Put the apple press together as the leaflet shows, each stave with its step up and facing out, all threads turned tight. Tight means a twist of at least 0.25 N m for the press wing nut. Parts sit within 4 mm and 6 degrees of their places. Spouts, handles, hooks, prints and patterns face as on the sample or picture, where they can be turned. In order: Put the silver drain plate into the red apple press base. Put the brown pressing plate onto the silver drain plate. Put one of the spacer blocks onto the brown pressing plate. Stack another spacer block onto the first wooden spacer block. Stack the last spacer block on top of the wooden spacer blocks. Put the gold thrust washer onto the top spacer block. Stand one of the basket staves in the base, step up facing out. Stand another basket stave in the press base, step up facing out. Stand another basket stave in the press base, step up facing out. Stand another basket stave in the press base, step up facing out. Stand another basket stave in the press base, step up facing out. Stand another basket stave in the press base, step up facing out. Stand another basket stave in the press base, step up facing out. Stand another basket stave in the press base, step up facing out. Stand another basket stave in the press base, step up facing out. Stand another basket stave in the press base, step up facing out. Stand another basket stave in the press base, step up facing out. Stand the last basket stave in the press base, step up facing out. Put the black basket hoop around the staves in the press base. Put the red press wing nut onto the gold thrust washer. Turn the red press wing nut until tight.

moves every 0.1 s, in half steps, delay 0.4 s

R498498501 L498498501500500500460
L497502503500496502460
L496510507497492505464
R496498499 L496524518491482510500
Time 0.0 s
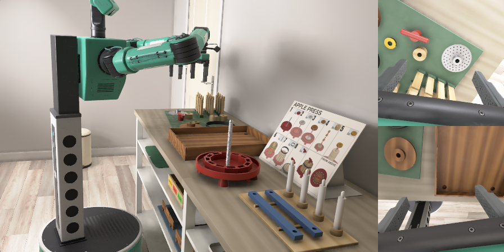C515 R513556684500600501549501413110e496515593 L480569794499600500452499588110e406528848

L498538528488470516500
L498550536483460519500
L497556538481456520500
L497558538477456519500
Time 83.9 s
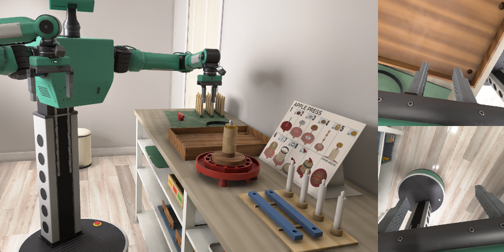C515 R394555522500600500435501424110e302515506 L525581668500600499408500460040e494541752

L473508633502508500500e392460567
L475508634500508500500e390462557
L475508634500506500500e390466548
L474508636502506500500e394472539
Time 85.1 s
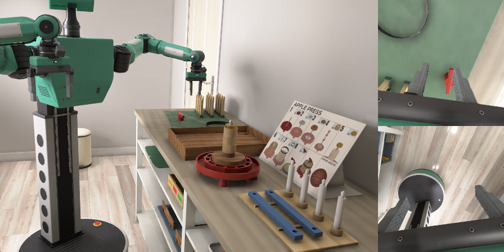C515 R394555522500600500435501424110e302515506 L510587757500600499403500475040e425518793

L479506608502506499500e471506501
L484504578500504500500
L489502547500502500500
L495500521
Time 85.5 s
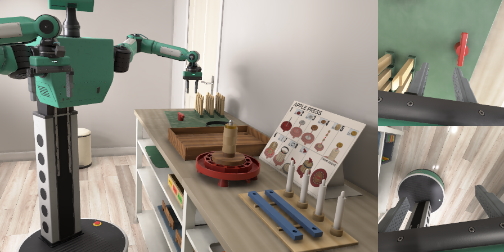C515 R394555522500600500435501424110e302515506 L505589785500600499402500480040e414519794

hold
hold
hold
hold
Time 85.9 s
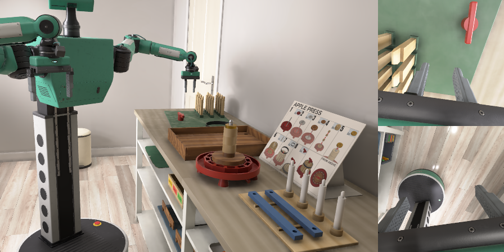C515 R394555522500600500435501424110e303515506 L503590797500600499402500482040e411520794

hold
L496498499
L497496497
L497496497
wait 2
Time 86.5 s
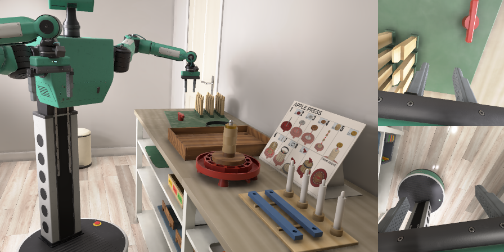C515 R394555522500600500435501424110e303515506 L503590797500600500402500482040e411520794

hold
B505505501
B516515502
B527525504
B534531505
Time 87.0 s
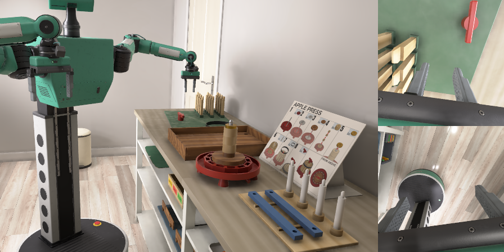C515 R394555522500600500435501424110e303515506 L503590796500600500402500482040e411520794

B533531506
B527525504
B514514502
hold
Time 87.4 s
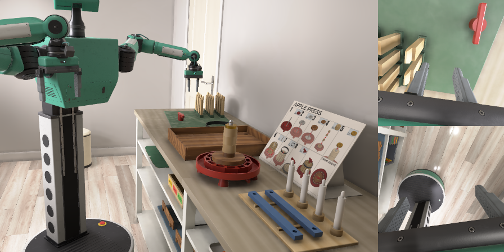C515 R407555523501600500436501423110e317515506 L514590798500600500402500481040e423520795

hold
hold
hold
hold
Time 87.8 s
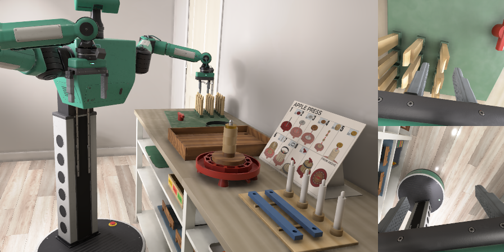C515 R420555524500600500437500423110e328515507 L524590800500600500402499480040e431520796

hold
hold
hold
hold
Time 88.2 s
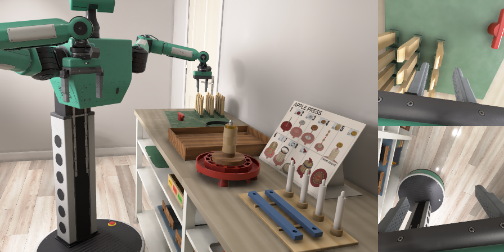C515 R418555524501600500437501423110e328515507 L523590800500600500402500480040e431520796

hold
L500510502500502500500
L499522504500504500500
L497542503500504500500
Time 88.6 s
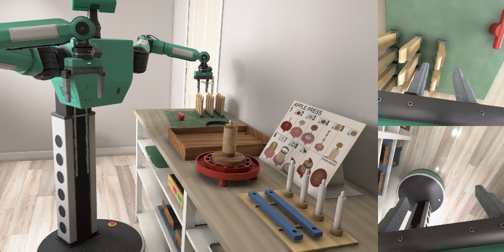C515 R419555524501600500437501423110e328515507 L523590800500600500402500480040e432520796

L498558501
L498558501e512518503
L498546500e510516502
L498532500e506512501
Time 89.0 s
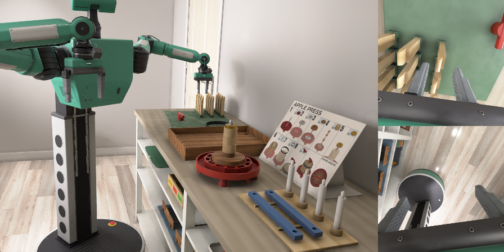C515 R419555524500600500437501423110e328515507 L523595800500600500402500482040e433521797

L498518500e504508501
L496508501e502504500
Le502502500
hold
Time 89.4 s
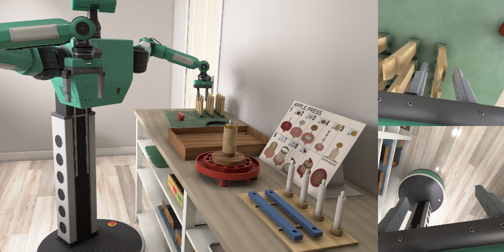C515 R419555524500600500437501423110e328515507 L523605800500600500402500483040e434523797

L498498500500502500460
hold
hold
hold
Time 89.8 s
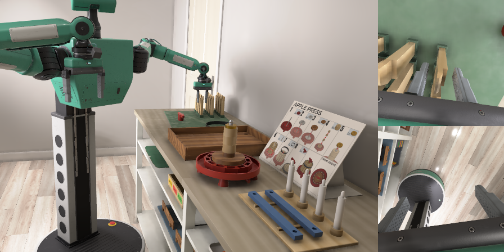C515 R419555524500600500437501423110e328515507 L523607800500600500402500483040e435524797

hold
hold
L498484501
L498466500
L498442491
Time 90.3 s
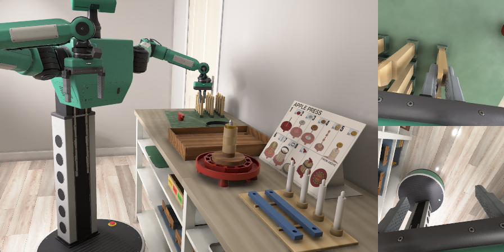C515 R419555524500600500437501423110e328515507 L523607800500600500401499484013e435525797

L497428479e488482497
L497438452e488484497
L498460421e499486498
L498480393500502500500e511490498
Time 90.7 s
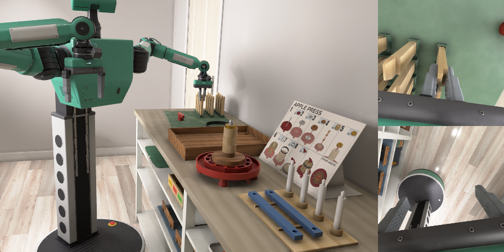C515 R419555524500600500437501423110e328515507 L523602800499600500401499483013e434523797

L499490374e521492499
L496496366500502500500e527496500
L497496364e541500499
L496496366498502500500e552502498
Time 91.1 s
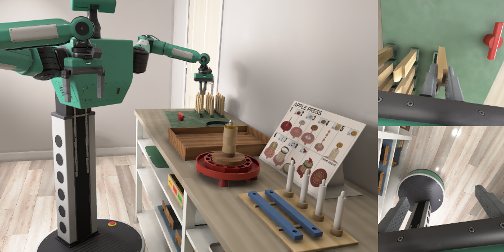C515 R419555524500600500437501423110e328515507 L523591785500600500401500484013e433519796

L498496366498504500500e563504496
L498496366e576510493
L498496366498502501500e589514488
L498494366498502501500e601518480
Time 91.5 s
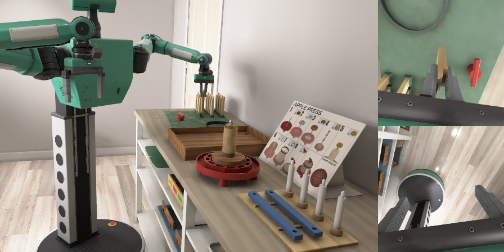C515 R419555524500600500437501423110e328515507 L523591756500600501401500485013e441518796

L498496366e611528473
L498496366500502500500e619538466
L498494366500504500500
L496494368
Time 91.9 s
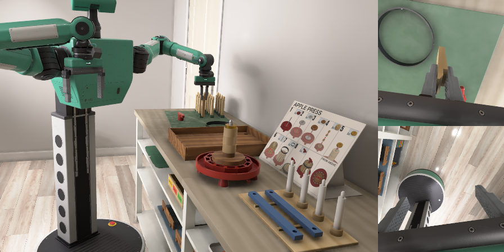C515 R419555524500600500437501423110e328515507 L523590732500600500401500487013e454520794

L496496368498502500500
L498496366498502500500
L498496366
L498494366500502500500
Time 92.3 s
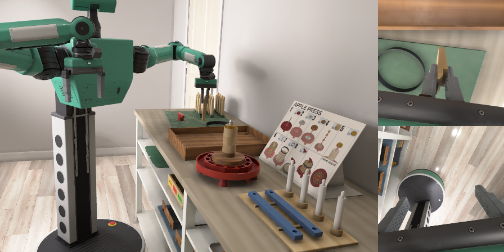C515 R419555524500600500437501423110e328515507 L523590700500600501401500489013e485529784

L498494366500504500500
L498494366
L498496368498502500500e577528366
L498496368498502500500
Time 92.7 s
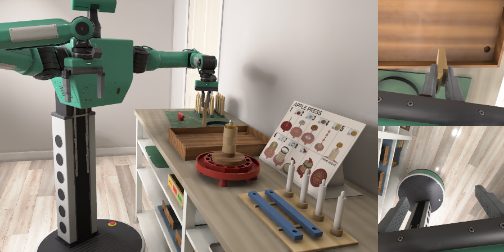C515 R419555524500600500437501423110e328515507 L523589675500600500401500490013e504536769

L498494368
L496494366498502500500
L498494366
L498494366500504500500
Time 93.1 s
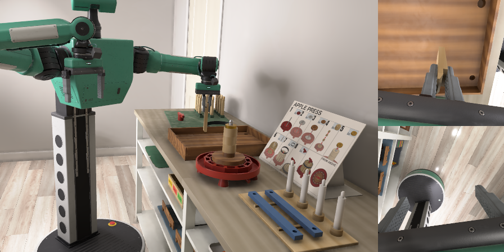C515 R419556524500600500437501423110e328515507 L523589643499600500400499492013e526546735

L500496369
L500496369499502498500
L500494369499502498500
L499494370498502500500
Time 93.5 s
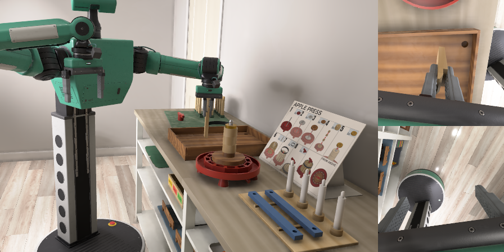C515 R419555524500600500437501423110e328515507 L523588618499600500400499493013e532548712

L502496379498502500500
L502504402
L502510429498502500500
L502518464
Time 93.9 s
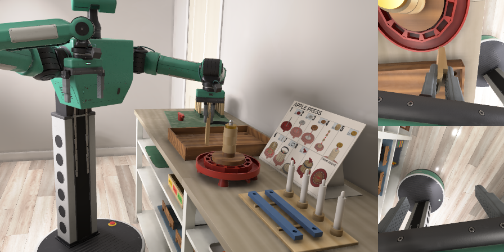C515 R419555524500600500437501423110e328515507 L523587589499600501400499495013e532548683

L503524488
L504518501
L501506502498500500500
hold
